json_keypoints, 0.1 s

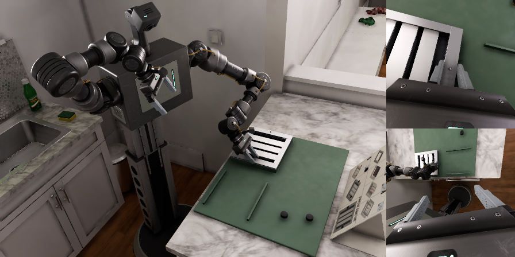R 312 -84 511, 22 38 -90, 53 -82 -22, 110. L 427 276 53, 59 22 -78, 33 -94 -1, 32. Base. Camera 1255 -687 1184, -65 48 -59, 65 75 -10
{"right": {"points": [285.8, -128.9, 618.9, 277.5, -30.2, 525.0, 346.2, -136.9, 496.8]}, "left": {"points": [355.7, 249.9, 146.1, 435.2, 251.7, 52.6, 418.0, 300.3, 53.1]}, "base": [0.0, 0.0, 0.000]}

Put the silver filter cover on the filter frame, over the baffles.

{"right": {"points": [285.8, -129.2, 618.9, 277.5, -30.5, 525.0, 346.3, -137.2, 496.8]}, "left": {"points": [355.0, 250.4, 145.2, 436.9, 245.2, 51.6, 414.8, 307.9, 52.3]}}
